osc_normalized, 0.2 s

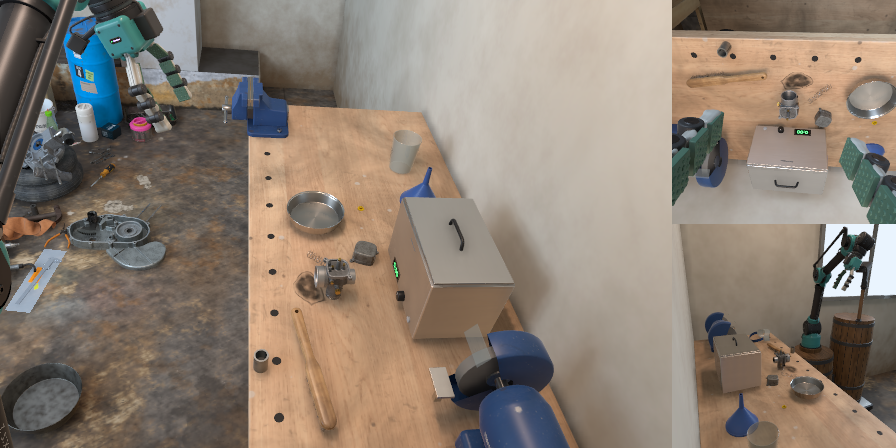R 397 481 443, 42 -10 -90, 22 98 -1, 93. Camera 513 -301 903, 18 73 -66, 98 -12 13

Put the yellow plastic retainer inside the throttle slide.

[0.219, 0.136, -0.063, -0.001, -0.009, 0.072, -0.03]
